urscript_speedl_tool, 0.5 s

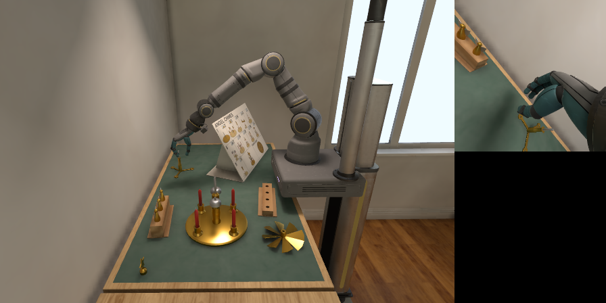R -198 453 1019, -1 100 1, -99 -1 -13, 26, tips 13 20 105, 21 59 106, 6 58 105. Base. Camera 1414, -1 40 92, 100 1 0

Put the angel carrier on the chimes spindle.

speedl(in_tool([-0.096, 0.036, 0.002, 0.04, -0.11, 0.69]), a=5)
rq_move(173)
set_thumb([0.000, 0.000, 0.000])
set_index([0.000, 0.000, 0.000])
set_middle([0.000, 0.000, 0.000])
set_base([0.000, 0.000, 0.000])
